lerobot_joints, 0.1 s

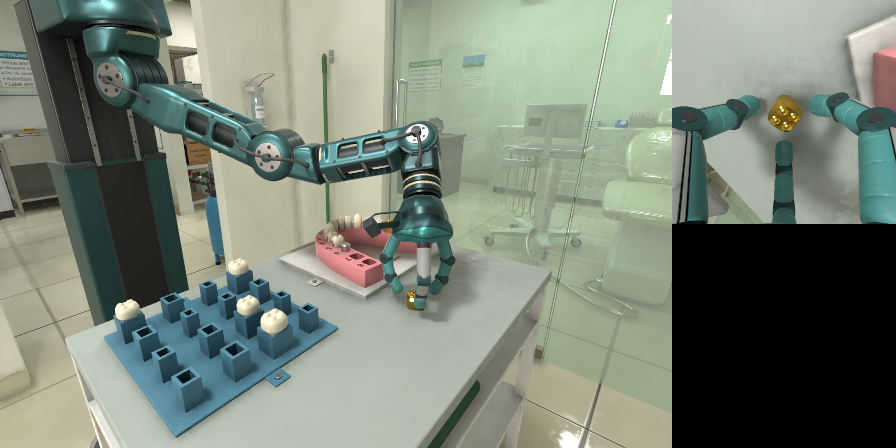R joints -21 60 42 -43 -92 -106, 661 133 25, 2 -6 -100, -52 85 -6, 51, tips 0 -34 152, 30 17 153, -29 17 153. Torso joints 585. Base. Camera 875 -359 321, -58 75 -32, 79 61 -2
{"j1.pos": -21.0, "j2.pos": 59.9, "j3.pos": 41.6, "j4.pos": -42.7, "j5.pos": -91.7, "j6.pos": -105.7, "grip.pos": 35, "thumb_x.pos": 0.0, "thumb_y.pos": -33.8, "thumb_z.pos": 152.1, "index_x.pos": 29.6, "index_y.pos": 17.1, "index_z.pos": 152.6, "middle_x.pos": -29.5, "middle_y.pos": 17.0, "middle_z.pos": 152.5, "t1.pos": 584.8, "forward.pos": 0.0, "left.pos": 0.0, "turn_left.pos": 0.0}

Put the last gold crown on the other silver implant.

{"j1.pos": -21.0, "j2.pos": 59.1, "j3.pos": 41.0, "j4.pos": -42.9, "j5.pos": -90.4, "j6.pos": -104.6, "grip.pos": 35, "thumb_x.pos": 0.0, "thumb_y.pos": -33.9, "thumb_z.pos": 152.1, "index_x.pos": 29.5, "index_y.pos": 17.6, "index_z.pos": 152.5, "middle_x.pos": -29.3, "middle_y.pos": 17.5, "middle_z.pos": 152.5, "t1.pos": 584.8, "forward.pos": 0.0, "left.pos": 0.0, "turn_left.pos": 0.0}
